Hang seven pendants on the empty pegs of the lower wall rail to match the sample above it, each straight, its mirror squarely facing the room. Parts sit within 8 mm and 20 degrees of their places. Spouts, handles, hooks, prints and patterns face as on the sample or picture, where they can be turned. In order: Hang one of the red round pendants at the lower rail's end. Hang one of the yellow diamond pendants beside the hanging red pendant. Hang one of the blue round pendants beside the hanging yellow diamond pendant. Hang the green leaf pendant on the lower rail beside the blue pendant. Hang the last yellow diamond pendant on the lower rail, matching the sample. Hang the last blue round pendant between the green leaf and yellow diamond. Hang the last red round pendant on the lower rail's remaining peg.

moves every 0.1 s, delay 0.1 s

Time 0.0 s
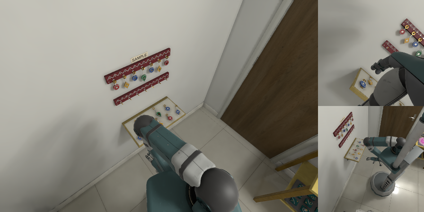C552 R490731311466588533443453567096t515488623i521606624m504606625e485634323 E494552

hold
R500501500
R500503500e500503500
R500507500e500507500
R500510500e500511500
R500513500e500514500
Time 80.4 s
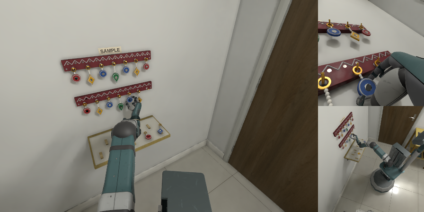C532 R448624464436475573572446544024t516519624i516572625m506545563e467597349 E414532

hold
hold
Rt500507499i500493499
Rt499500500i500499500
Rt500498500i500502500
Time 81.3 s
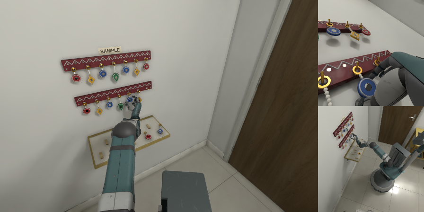C532 R448625465436475573572446544037t515511625i515581626m506544566e467597349 E414532

Ri500502500m500500506
R502500496499501499500m500499505
R506500489498501499500m500499504
R511500483494503497500
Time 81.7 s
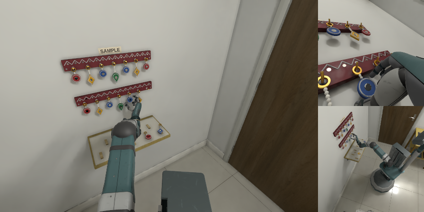C532 R448625464437476574572446544038t516510625i515584625m506544572e467597349 E414532

R514502478490504495500
R517504475485506492500m500500501
R518506473480506490500
R519508473476506488500
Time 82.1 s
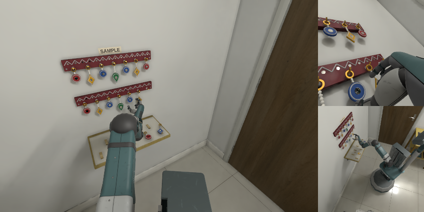C532 R455627455441494580570448548038t516510625i515583625m506543574e470584343 E414532

R520509474475506487500
R520511475475505487500
R519513477474504487500
R519515478473503487500
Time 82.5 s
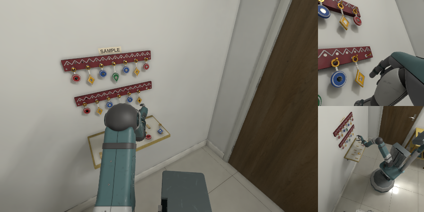C532 R464632444449532580566454560038t516510625i515583625m506543574e473565330 E414532

R519517479473501488500
R520520480473500488500
R521522481473500489500
R522525480472499490500
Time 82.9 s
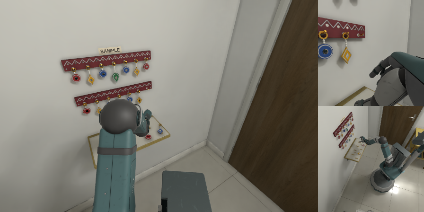C532 R472641435459567562560468574038t516510625i515583625m506543574e476556319 E414532

R522530480472498491500
R521533483474497492500
R518537486478496494500
R513534490483497496500
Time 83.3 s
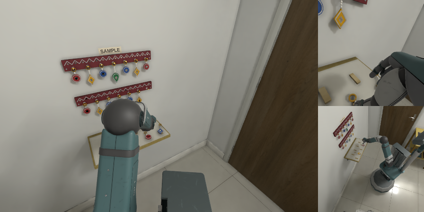C532 R481655427467589532555490583038t516510625i515583625m506543574e478554317 E414532

R508527495489498497500
R504517498
R502508499498499499500
hold
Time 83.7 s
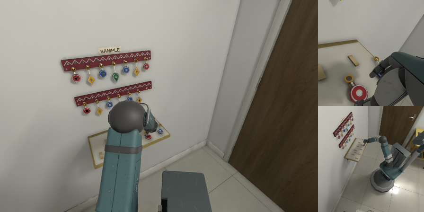C532 R483665424470593519552500585038t516510625i515583625m506543574e480558322 E414532

R501500500500500500500
hold
R499503501
R497508502
R496514503
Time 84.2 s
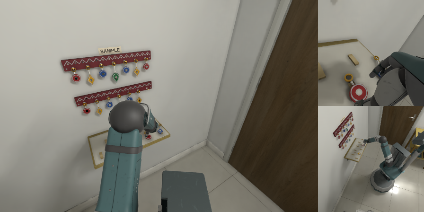C532 R483665424470594518552500586038t516510625i515583625m506543574e480559323 E414532

R495518503500499500500
R495517502
R496513502
R498508501
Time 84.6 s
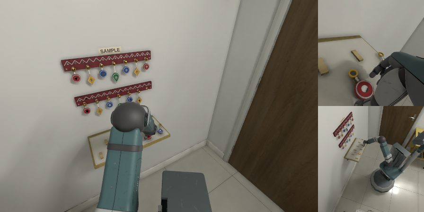C532 R482672425470594518551500586038t516510625i515583625m506543574e480562327 E414532

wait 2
R500500500
hold
Rt500504500i500495500
hold
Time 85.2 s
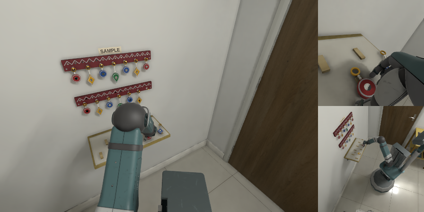C532 R481674426470594518551500586038t516510625i515583626m506543574e480563328 E414532

Rt500504500i500495500
Rt500504500i500495500
Ri500495500
Rt500504500i500495500
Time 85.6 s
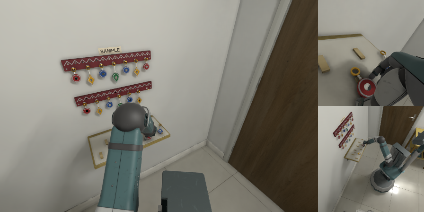C532 R481674426470594518551500586030t516515625i515577626m506543574e480563328 E414532

Rt500504500i500495500
Rt500504500i500495500
Rt500502499i500497499
Rt500507499i501493499m500500498
Rt500512498i501488497m500500497
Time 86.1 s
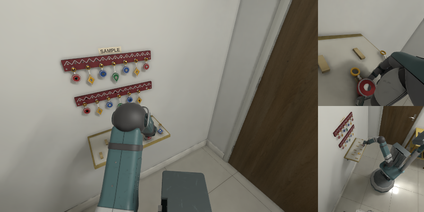C532 R481674426470594518551500586026t516517625i515573626m506543574e480563328 E414532

Rt500513498i501487497m500500497
R500496500501500500500t501514498i501487497m500500497
R500489501504501501500m500500497
R501480503507503502500m500500497
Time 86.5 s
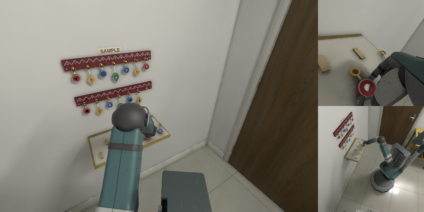C532 R481674426470593518551500586024t515518624i515571625m506543571e480563328 E414532

R501474505511505504500m500500497
R502470509515507506500
R503466514519508507500m500500497
R504466518522508508500
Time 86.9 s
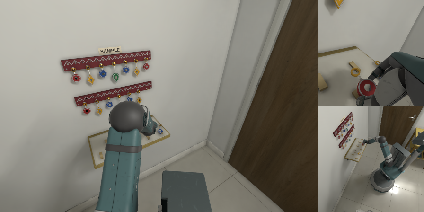C532 R482663429467588534557490582024t515518624i515571625m506543567e480559324 E414532

R504467521524507509500m500500497
R504470523524507510500
R504472524525506511500
R504474525525504511500m500501499
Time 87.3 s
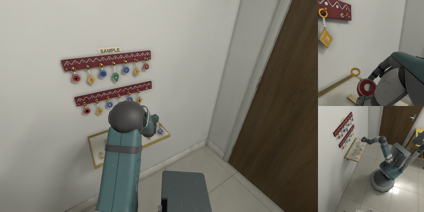C532 R483649438461568563567474570024t515518624i515571625m506543564e480559324 E414532

R504476526525503511500
R504477528525502512500
R503478529525501512500
R503479529525499512500
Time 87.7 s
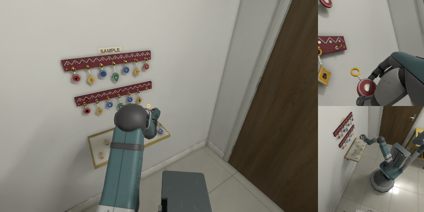C532 R484637450456536583575464555024t515518624i515571625m506544563e481566331 E414532

R502480530525498511500
R502482531524497511500
R501484531524496511500
R499487529522495510500
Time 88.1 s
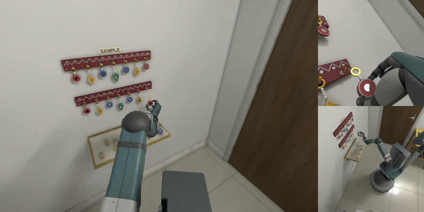C532 R484627462451499587580460544024t515518624i515571625m506544563e481581342 E414532

R498490526518495508500
R498493521514496506500
R498497515510496504500
R498500509506498503500
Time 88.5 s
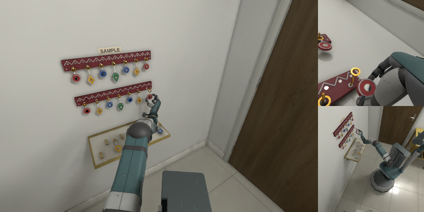C532 R483622473447470580582459539024t515518624i515571625m506544563e481600350 E414532

hold
hold
R501499500500500500500
hold
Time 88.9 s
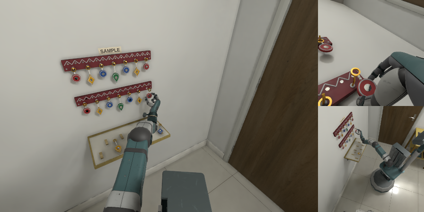C532 R482622475446465577582459539024t515518624i515571625m506544563e481606352 E414532

hold
R499500502501500500500
R498501504
R496502508501500500500
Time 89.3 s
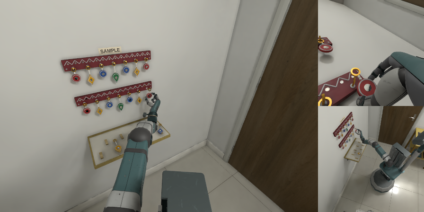C532 R482621476446464576582459539024t515518624i515571625m506544563e481607352 E414532

R495502510501499500500
R493503511
R493504512
R494504511500499500500
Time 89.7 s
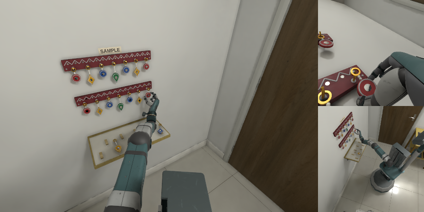C532 R479622480445463575582458539024t515518624i515571625m506544563e480613353 E414532

R495504509
R496504506
R498504503
hold
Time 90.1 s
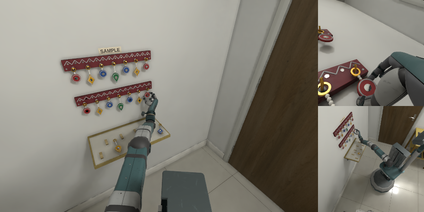C532 R477624483444463575581458540024t515518624i515571625m506544563e479621354 E414532

hold
hold
Rt500507499i501494499
Rt500501500i500499500
Rt500498500i500502500
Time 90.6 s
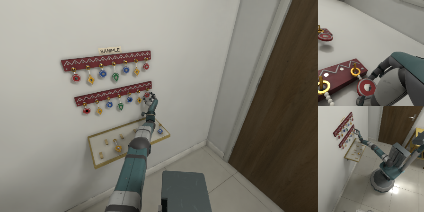C532 R477625483444464575581458540025t516518624i515571625m506544563e479623354 E414532

Rt500496500i500504500
Rt500491500i500510500m500499503
Ri500510500m500500506
Rt500496500i500507500m500500506
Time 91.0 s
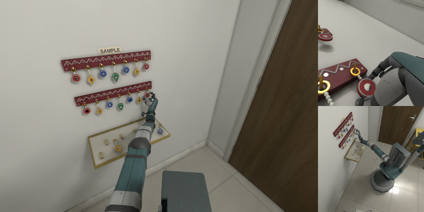C532 R477625483444464575581458540031t516514625i515577625m506544564e479623354 E414532

Ri500502500m500500506
Rm500500505
Rm500500504
R502500497
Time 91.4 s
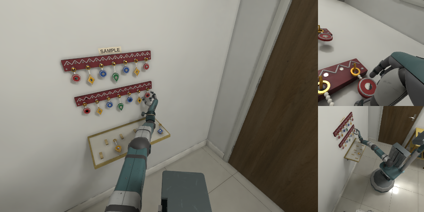C532 R477625483444464575581458540039t516510625i515583625m506544572e479623354 E414532

R505500492500501500500
R510498484499502500500m500500501
R514496475497502500500
R518491466494503501500
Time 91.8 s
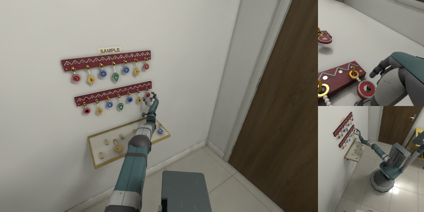C532 R480625480445464576582458539039t516510625i515583625m506544574e480616353 E414532

R522487459490504501500
R523483457487504501500
R521482460486504502500
R516485469488503502500
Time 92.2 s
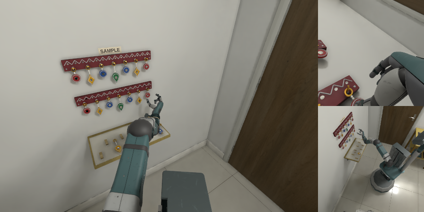C532 R489620465450473582584464540039t516510625i515583625m506544574e483589346 E414532

R510489479491502501500
R505494489494501501500
R502497496
hold
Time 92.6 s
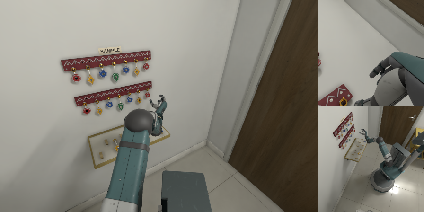C532 R494616455453484587586471541039t516510625i515583625m506544574e485574337 E414532

hold
hold
hold
hold
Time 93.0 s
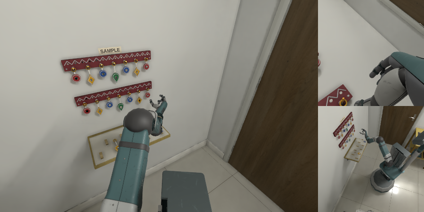C532 R494616455453484587586472542039t516510625i515583625m506544574e485573336 E414532

hold
hold
hold
hold
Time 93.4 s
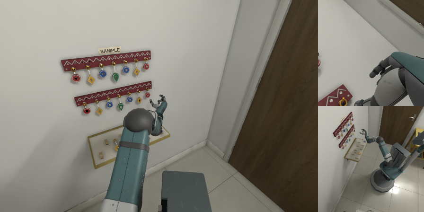C532 R494616455453484587586472542039t516510625i515583625m506544574e485574336 E414532

done
